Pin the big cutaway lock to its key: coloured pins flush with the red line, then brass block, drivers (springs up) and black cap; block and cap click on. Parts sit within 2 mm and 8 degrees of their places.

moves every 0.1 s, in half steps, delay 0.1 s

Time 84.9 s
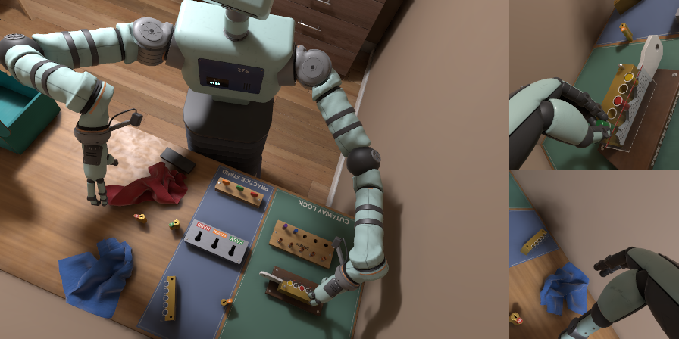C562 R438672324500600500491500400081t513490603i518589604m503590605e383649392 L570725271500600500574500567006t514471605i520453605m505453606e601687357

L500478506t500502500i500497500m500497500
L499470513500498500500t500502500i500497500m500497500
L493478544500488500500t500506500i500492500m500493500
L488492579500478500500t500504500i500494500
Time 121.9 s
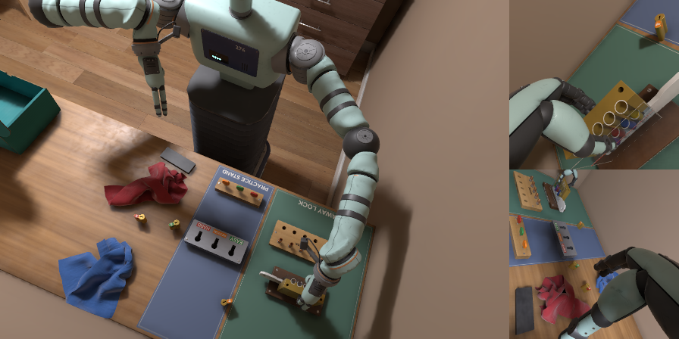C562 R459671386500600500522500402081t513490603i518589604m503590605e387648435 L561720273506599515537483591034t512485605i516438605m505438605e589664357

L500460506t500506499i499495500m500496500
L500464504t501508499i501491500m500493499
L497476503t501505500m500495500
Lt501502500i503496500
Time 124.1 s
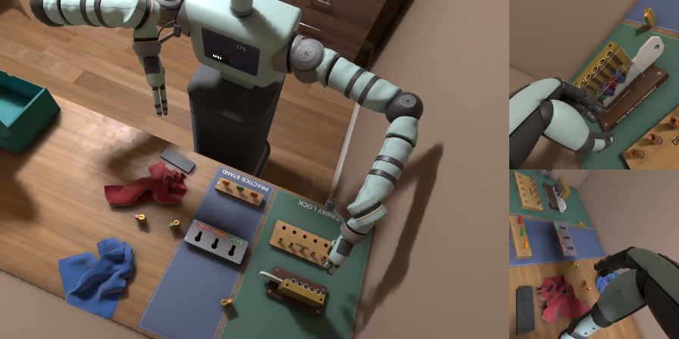C562 R459671387500600500522500402081t513490603i518589604m503590605e387648435 L580721296500600500536500593014t514472603i519446605m505446604e619653381

L510566513500500500500t499506502i501497501m500497501
L502548506e490514487
L500526504
L497508503
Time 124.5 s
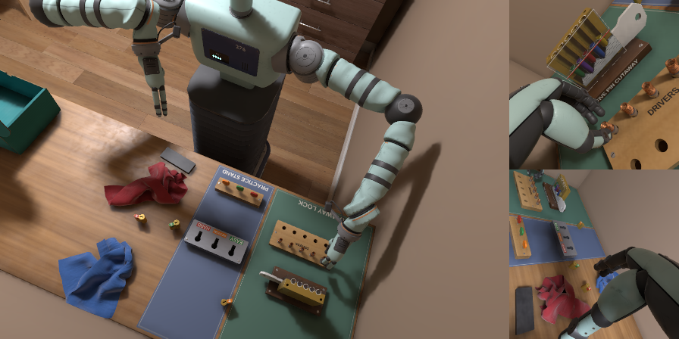C562 R459671386500600500522500402081t513490603i518589604m503590605e387649435 L583734298500600500536500593019t513476604i520444605m505444605e619656379

hold
hold
hold
hold
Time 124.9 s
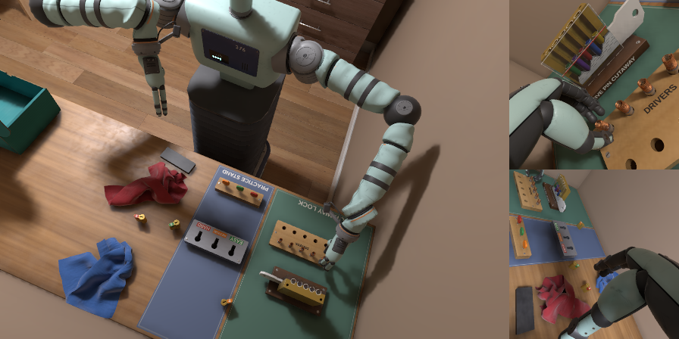C562 R459671386500600500522500402081t513490603i518589604m503590605e387648435 L583735298500600500536500593021t513477605i520444605m505444605e618657379

hold
hold
L498496501
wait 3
Lt500494500i500505500m500504500
hold
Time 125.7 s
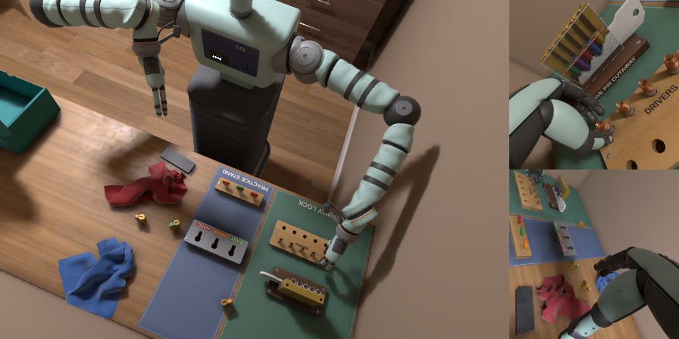C562 R459671386500600500522500402081t513490603i518589604m503590605e387648435 L582735298500600500536500593021t513477605i520444605m505444605e618657379

Li500506500m500504500
Lt500495500i500506500m500504500
Lt500495500i500506500m500504501
Li500506500m500504501
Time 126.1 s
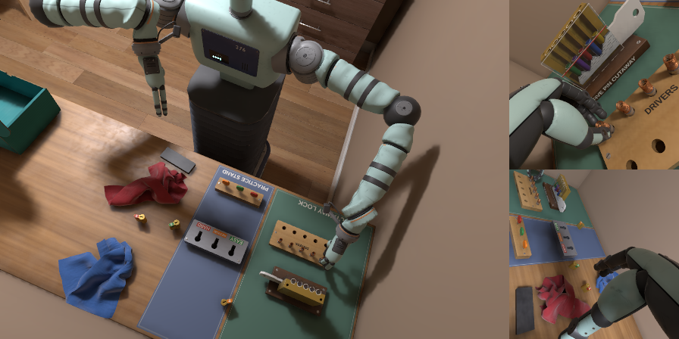C562 R459671386500600500522500402081t513490603i518589604m503590605e387648435 L582735298500600500536500593008t513470605i520451606m505449605e618657379

Lt500500499i500506500m500499500
Lt500496498i499502499m500502498
Lt501491497i498503498m500504497
Lt501488496i498503497m500506497
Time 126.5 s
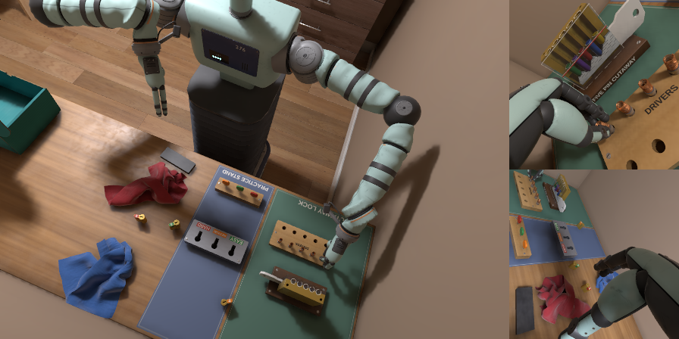C562 R459671387500600500522500402081t513490603i518589604m503590605e387648435 L582735298500600500536500593005t513470604i521455606m505449605e618657379

L499486503t501491497i500500498m500505498
L499470503t501491497i500502498m500506498
L498446501t501492498
L497418499
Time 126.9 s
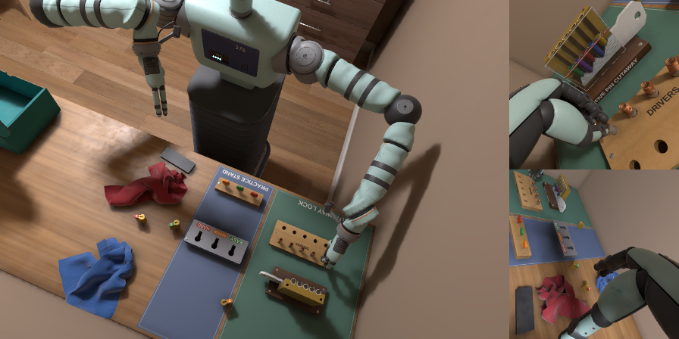C562 R459671386500600500522500402081t513490603i518589604m503590605e387648435 L583731298500600500536500593002t513467604i520455605m506449605e619654380

L491402489
L482400473
L473414451
L464434431t500491497m499508497
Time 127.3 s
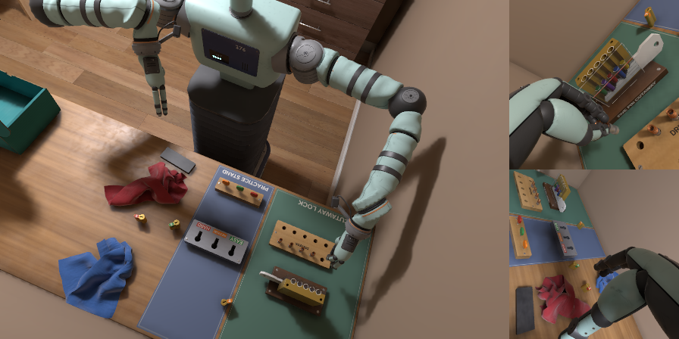C562 R459671387500600500522500402081t513490603i518589604m503590605e387648435 L580711293500600500536500593002t513467604i520456605m506449605e617651379

L459456419i499503499
L456478417t500489496
L464498435i499504499m500508497
L478514464m500508496
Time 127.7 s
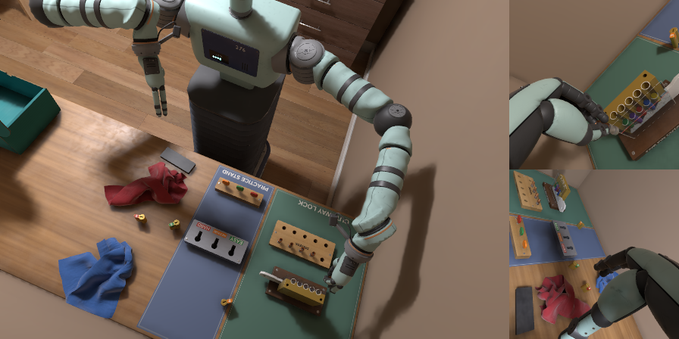C562 R459671386500600500522500402081t513490603i518589604m503590605e387648435 L572704277500600501536499593002t513467604i520456605m505450606e606655367

L492516486m500509496e476510484
hold
hold
L500498504
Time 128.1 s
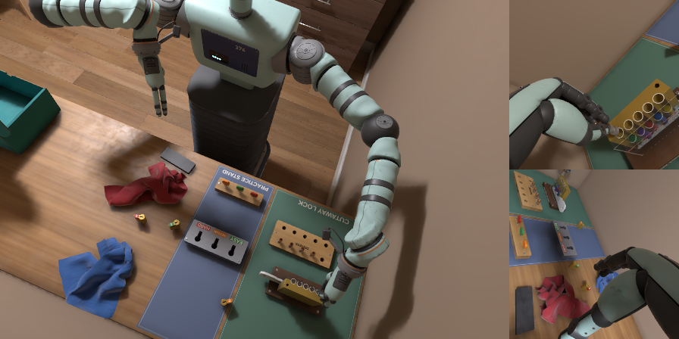C562 R459671387500600500522500402081t513490603i518589604m503590605e387648435 L569706272500600500536500593001t513467604i520456605m505450606e600657363

hold
L499500503
L499502503
L497506503
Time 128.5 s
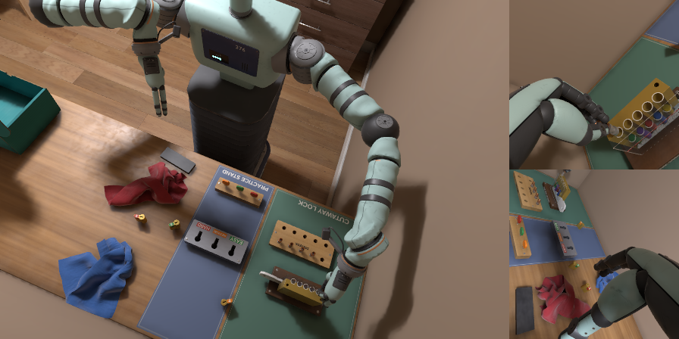C562 R459671386500600500522500402081t513490603i518589604m503590605e387648435 L569707272500600500536500593001t513467604i520456605m506450606e600657363

L498510505
L500514504
L500516504
L497520503
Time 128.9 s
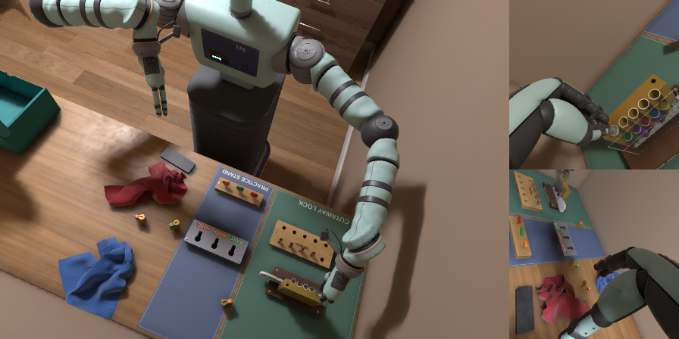C562 R459671387500600500522500402081t513490603i518589604m503590605e387648435 L569710272500600500536500593001t513467604i520456605m506450606e600659363

L497520503
L498514505
hold
hold
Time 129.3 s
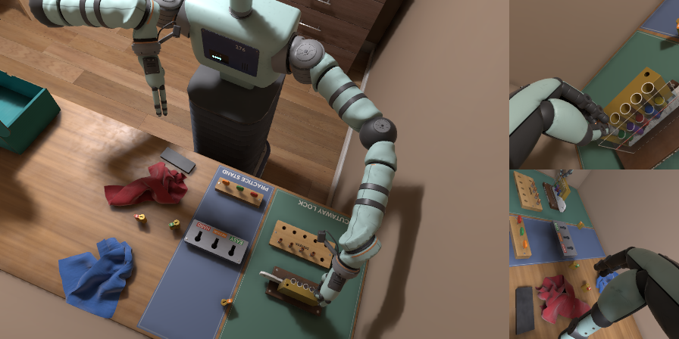C562 R459671387500600500522500402081t513490603i518589604m503590605e387648435 L569715272500600500536500593001t513467604i520456605m506450605e600660363

hold
hold
hold
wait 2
L500494504t500494498i499501499m500505498
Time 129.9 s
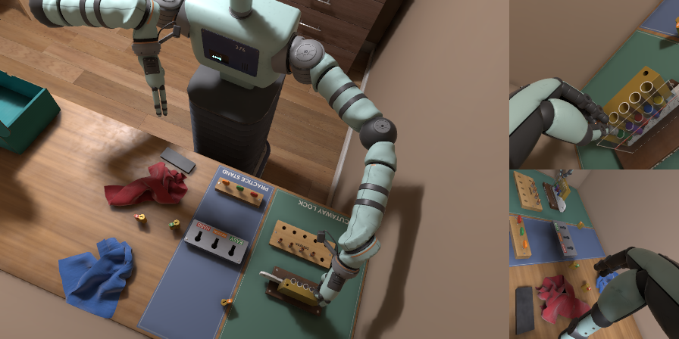C562 R459671386500600500522500402081t513490603i518589604m503590605e387648435 L569715272500600500536500593001t513467604i520456605m506450605e600661363

Lt499500500i500501500m500501500
L499492503t500501500i500499500m500499500
L497490503t500501500i500498500m500498500
L498478505t500502500i500497500m500498500
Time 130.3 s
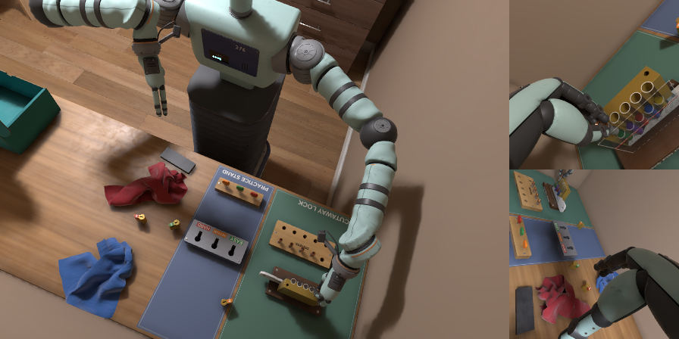C562 R459671387500600500522500402081t513490603i518589604m503590605e387648435 L569714272500600500536500593004t513469605i520456605m506448606e601660363

L501468513t500502500i500497500m500497500
L507480547t500508500i500490500m500493499
L514500583m500495499
L518516599m500498500
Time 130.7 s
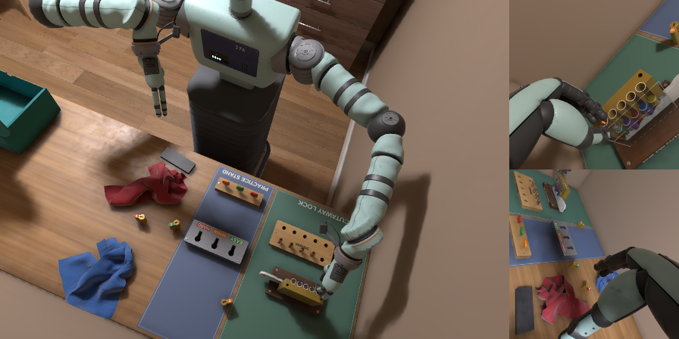C562 R459671386500600500522500402081t513490603i518589604m503590605e387648435 L570711279501600500536500593015t513473605i520449605m506443605e605657367

L518530599m500501500
L512552584
L508570566
L506576541m500501500
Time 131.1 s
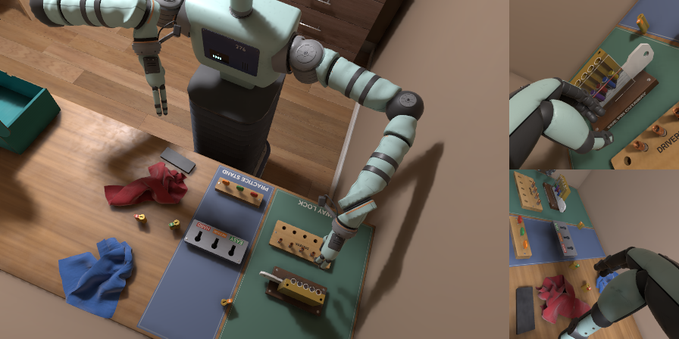C562 R459671387500600500522500402081t513490603i518589604m503590605e387648435 L574721298500600499536501593021t513477605i520444605m506443605e618653379

L501568519e496518491
L499548507e489514483
L500526504
L500510504
